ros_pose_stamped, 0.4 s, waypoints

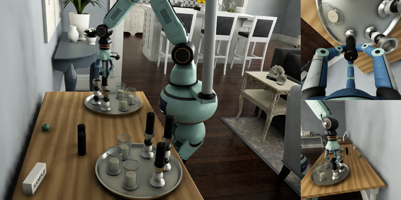R 379 -180 158, -2 1 -100, 93 37 -1, 26, tips 0 -22 146, 20 10 146, -16 9 145. Base. Camera 488 1328 650, -24 -89 -39, -97 22 9
pose: {position: {x: 0.3792, y: -0.1803, z: 0.1584}, orientation: {x: -0.561, y: -0.828, z: 0.001, w: 0.009}}
gripper: {position: 0.0261}
thumb: {thumb_x: 0.0000, thumb_y: -0.0220, thumb_z: 0.1459}
index: {index_x: 0.0199, index_y: 0.0104, index_z: 0.1457}
middle: {middle_x: -0.0164, middle_y: 0.0090, middle_z: 0.1451}
base: {forward: 0.0000, left: 0.0000, turn_left: 0.000}

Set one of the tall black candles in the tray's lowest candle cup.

pose: {position: {x: 0.3789, y: -0.1803, z: 0.1541}, orientation: {x: -0.561, y: -0.828, z: 0.001, w: 0.008}}
gripper: {position: 0.0109}
thumb: {thumb_x: 0.0000, thumb_y: -0.0129, thumb_z: 0.1424}
index: {index_x: 0.0071, index_y: 0.0036, index_z: 0.1404}
middle: {middle_x: -0.0058, middle_y: 0.0032, middle_z: 0.1400}
base: {forward: 0.0001, left: -0.0001, turn_left: 0.000}
